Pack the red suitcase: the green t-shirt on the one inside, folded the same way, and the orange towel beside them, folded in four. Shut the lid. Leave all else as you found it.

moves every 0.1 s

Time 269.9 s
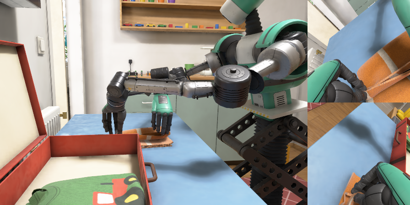C510 R510565469498599517510517402000t511542624i522552626m503554627r487547621l472549610e531521564 L468565459498600507527507404000t517461625i522448626m509446627r487453622l473451610e553517413

R502501496501499500500 L501502497499501500500
R503503494 L502502495
R504503493501499500500 L502502495499501500500
R504504492501499500500 L502504494499501500500
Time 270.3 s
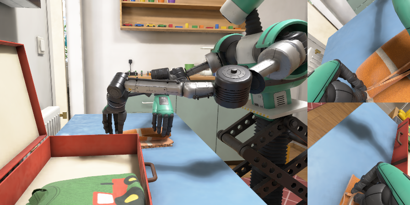C510 R511566467498598518511518402000t511542624i522552626m503554627r487547621l472549610e531521562 L468566458498600506526506404000t517461625i522448626m509446627r487453622l473451610e553517412

R504504492502498500500 L502504494499502500500
R504504492 L502504494
R504503493501499500500 L502503494499501499500
R504503493501499500500 L502503495
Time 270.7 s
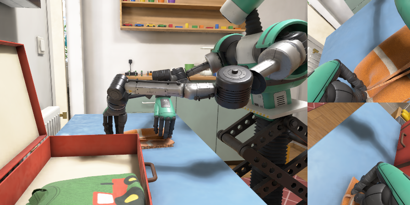C510 R512567464497598520512520403000t510544623i521547625m503554627r487547621l472549610e530522558 L469567456499600505525505403000t517461625i522448626m509446627r487453622l473451610e554517412

R503502495t510538478 L501503496499501500500
R502501497 L501503497
hold
hold
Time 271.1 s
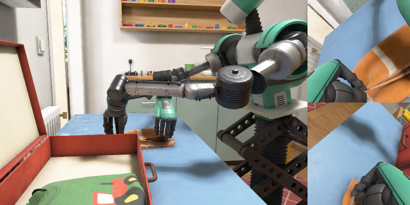C510 R513568463497598521513521403000t510544623i521547624m503554627r487547621l472549610e531522556 L470568454499600504524504403000t517461625i522448626m509446627r487453622l473451610e554517411

hold
R501500499499500500500t509534481i498483491m502486492r500502501l500502500 L500501499498500499500t503462479i497522489m496514492r500498500l500499500
R501500498497500499500t507515492i499497497m502496495r500509501l499508501 L500501498496500499500t500480491i498509496m496505496r500492500l500494500
R501499498496500499500t506493500i500513502m501509499r500513501l499513500 L500500498496500499500t499503498i499491500m495493498r500485500l499487500
R501499498496500499500t505484501i500517502m501511499r500515500l500514500 L500500498496500499500t499511500i500488500m496488500r500482501l500487500
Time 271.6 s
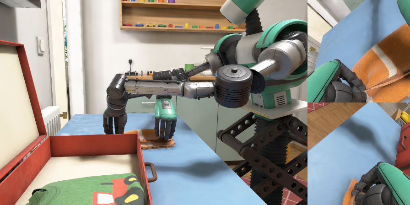C510 R513568462498598518513518402000t510544622i521549624m503558626r487554622l471556610e531522557 L470568454500600501524501403001t516461624i521446626m506444626r487445622l472445609e553517412

R501499498496500499500t507481502i500519501m501509499r500513499 L500500498496500499500t499513500i500484500m498489499r500489500
R500500498496500499500t504486501l501507499 L501500499496500499500i500489498l500493500
R500499499496500500500t501496501i500504500m501501500r500503500 L501499499496500500500t500503500i500493498m500498499
R500499498496500500500t499501500i500499500 L501499498496500500500i500499499m500501500
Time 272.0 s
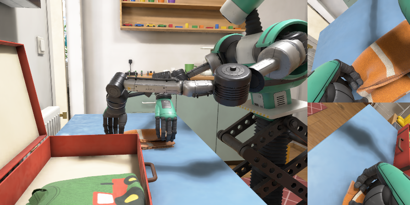C510 R513568461498599512514512402026t516526624i521567625m504566625r487567621l472567609e532524558 L470568453501600495524495403026t515473624i521431624m504434625r487435622l472433610e553516412

R500498496496500500500m500499500 L501499496497500499500t500499500i500502501
R501498493496500499500r500499500 L501498495497500499500i500504501
R502498491495500499500 L501498494497500499500
R502498491495500499500 L501498493496500499500
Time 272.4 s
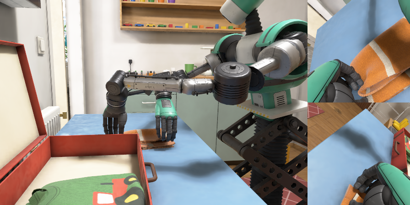C510 R514567459499600506514506401023t515528624i521565625m504565625r487566621l472568609e532525558 L470567451502600491524491403023t515472624i521434625m504435625r487435622l472433610e552515412

R501498492495500500500 L501498493496500499500
R501496492495500500500 L501497493
R502492495497501500500 L502492495498500500500e500493495
R503487498 L502487497e500491494
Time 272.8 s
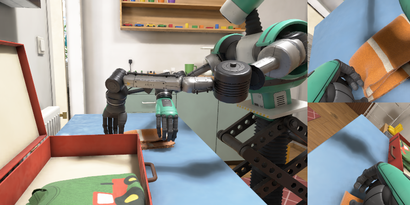C510 R514566455500600500513500401023t515528624i521565625m504565625r487566621l472568609e533526558 L471566448503599487524486404023t515472624i521434625m504435625r487434622l472433610e552513411

R503484500500502500500 L502482499e500492495
R503484501 L502483500e500495496
R503483501500502500500 L502483500e500494496
R503484501500502500500 L502485499e500495496
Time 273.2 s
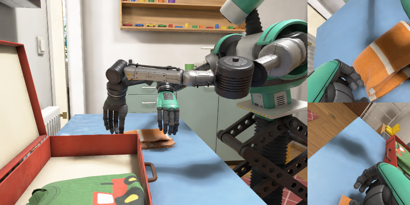C510 R515559456500600500511500401023t515528624i521565625m504565625r487566621l472568609e532524559 L471559448503599486524486404023t515472624i521435625m504435625r487434622l472433610e552510409

R502489500 L501489499
hold
hold
hold
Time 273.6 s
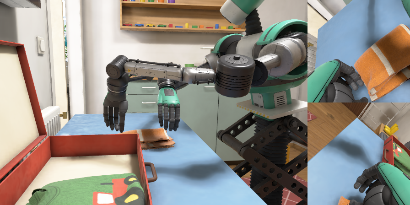C510 R516557456500600500510500400023t515528624i521565625m504565625r487566621l472568609e531523559 L471557447503599486524486404023t515472624i521435625m504435625r487434622l472433610e552509408

hold
R502495506500502500500e499496508 L502496501501500500500
R503490513500505500500 L504493502
R503485519500508500500 L505490502501500500500
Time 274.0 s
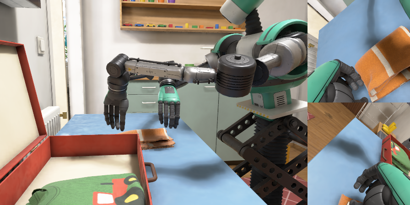C510 R516554459500600500506500400023t515528624i521565625m504565625r487566621l472568609e531522562 L472555448503599487524487404023t515472624i521435625m504435625r487434622l472433610e553509408

R503485521500509500500 L505489503501500500500
R503484524500510500500 L505488504501499500500
R503483527500510499500 L505488505502499500500
R502484530500511499500 L506488506
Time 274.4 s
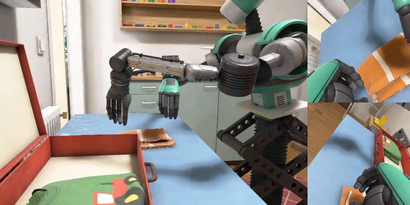C510 R518548469500600500492500400023t515528624i521565625m504565625r487566621l472568609e532521571 L474551449503599489525489404023t515472624i521435625m504435625r487434622l472433610e554508406

R501485531500512500500 L506488507502499501500
R501489533501512500500 L506488508
R500492535501511500500 L506489508502499500500
R498495537501510499500 L506490509502499500500
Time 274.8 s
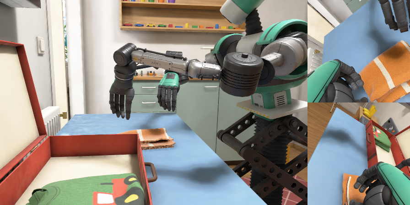C510 R518544482500600500476500403023t515528624i521565625m504565625r487566621l472568609e535519584 L477546453502600491526491404023t515472624i521435625m504435625r487434622l472433610e555508404

R497496538500510500500 L506491510502499500500
R496497538500510500500 L506493510502499501500
R495497537500509500500e518490534 L506494510503499501500
R493497536500509499500 L506495511503498501500
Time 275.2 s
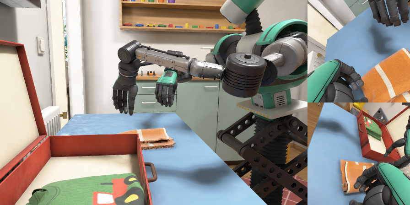C510 R516542497500600500463499407023t515528624i521565625m504565625r487566621l472568609e542517598 L479543457501600495528495404023t515472624i521435625m504435625r487434622l472433610e556509402

R493497535501508499500 L505495512
R492498534501508500500 L505496512502499500500
R492499533500507500500 L504497512503499500500
R492499530500507500500 L504498512503499501500
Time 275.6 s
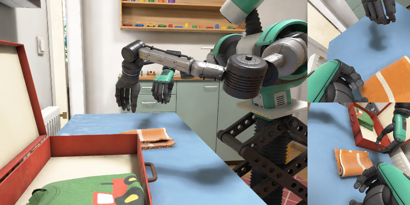C510 R512542511500600499453499412023t515528624i521565625m504565625r487566621l472568609e550513609 L481542462501600498529498404023t515472624i521435625m504435625r487434622l472433610e557509402

R492499527500506500500 L504498511502499501500
R493499524501506500500 L503499509e500498499
R494500520500505500500 L502499508501499500500
R496500512 L501499505
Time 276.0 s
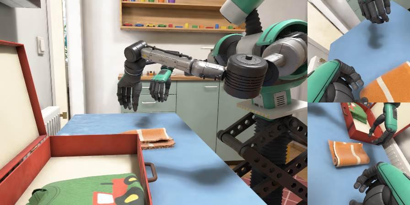C510 R510542520500600500447500415023t515528624i521565625m504565625r487566621l472568609e557509615 L482542466500600500531500405022t515472624i521435625m504435625r487434622l472433610e557509402

R498500505
hold
hold
L501501504t500503500i500497500m500496500r500496500l500496500
L502503507499501500500t500509500i500491500m500491500r500491500l500491500
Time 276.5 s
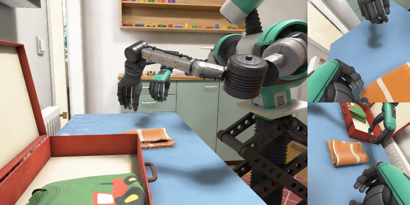C510 R509542520500600500447500415023t515528624i521565625m504565625r487566621l472568609e558509616 L482542466500600500531500405024t515473624i521434625m504434625r487434622l472432610e557510402

L503505511498501500500t500514500i500486500m500486500r500489500l501487500
L503506511497501500500t500513500i500487500m500487500r500488500l500487500
L503507512497501499500r500491500
L503508512498501499500t500504500
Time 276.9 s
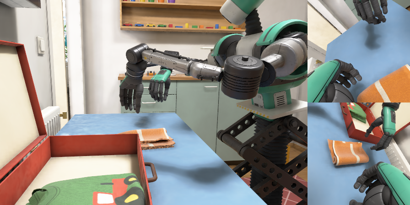C510 R509542520500600500447500415023t515528624i521565625m504565625r487566621l472568609e558509616 L483544470500600497529497404051t515486624i521420625m504420625r487421622l472417610e556510404

L503509513498501499500
L503510513497501499500
L503510514496501499500
L503511513496502499500
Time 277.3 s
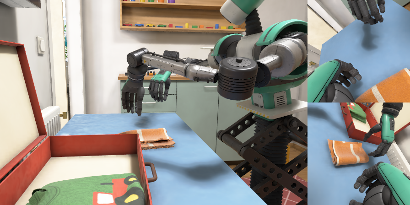C510 R509542520500600500447500415023t515528624i521565625m504565625r487566621l472568609e558509616 L484548475502600492528492404056t515489624i521418625m504418625r487418622l472416610e554511407

L503513511497502499500
L503514510497502499500
L503514508496501499500
L503514507496501499500
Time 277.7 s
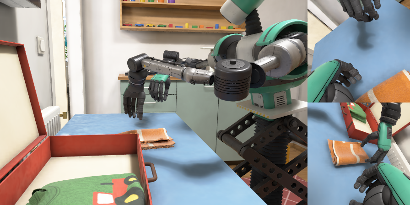C510 R509542520500600500447500415023t515528624i521565625m504565625r487566621l472568609e558509616 L485554479504599487525487404056t515489625i521418625m504418625r487418622l472416610e552512411

L502514504
L501515502499501500500
L501515501
L501516502
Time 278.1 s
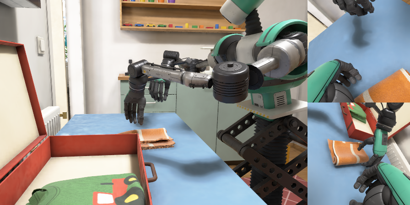C510 R509542520500600500447500415023t515528624i521565625m504565625r487566621l472568609e558509616 L486560480504599485524484404056t515489624i521418625m504418625r487418622l472416610e552514412

L501515501
L501515501
L501514500e501502499
L501514501
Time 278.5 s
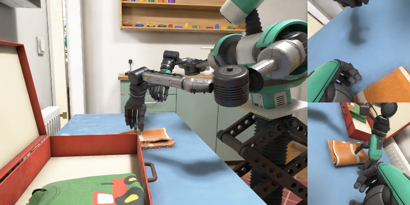C510 R509542520500600500447500415023t515528624i521565625m504565625r487566621l472568609e558509616 L486566481504599485524485404056t515489624i521418625m504418625r487418622l472416610e552517413

L500513500
L501512500
L501510500
L501509500
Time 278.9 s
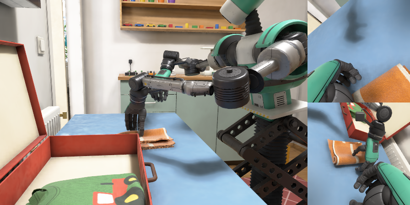C510 R509542520500600500447500415023t515528624i521565625m504565625r487566621l472568609e558509616 L486571481504599485524485404056t515489624i521418625m504418625r487418622l472416610e553518413

hold
L500504500
hold
L500502500t500498500
Lt500497500
L500501499t500494500i500505500m500505500r500505500l500503500
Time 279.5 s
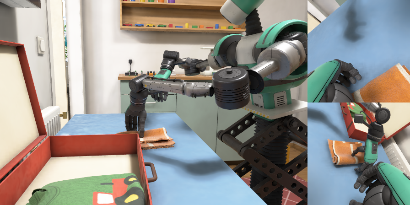C510 R509542520500600500447500415023t515528624i521565625m504565625r487566621l472568609e558509616 L486572481504599485524484404057t515490624i521418625m504418625r487418622l472416610e553518413

L501502498
L501502497i500505500m500505500r500505500l500503499
L501502496t500495500i500505500m500505500r500505500l500503499
L501502496500500500500t500495500i500505500m500505500r500505500l500504500
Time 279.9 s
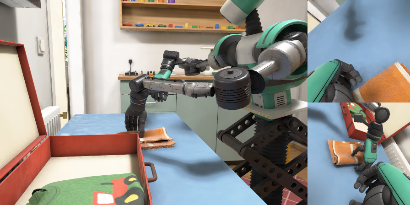C510 R510542520500600500447500415023t515528624i521565625m504565625r487566621l472568609e558509616 L487572480504599485524484404046t515486624i521425625m504425625r487425622l472421609e553518412

L501502496t500495500i500505500m500505500r500505500l500506500
L501502496t500496500i500504500m500505500r500506500l500506500
L501502496t500496500i500504500m500505500r500506500l500505500
L501503496t500496500i500504500m500505500r500506500l500506500
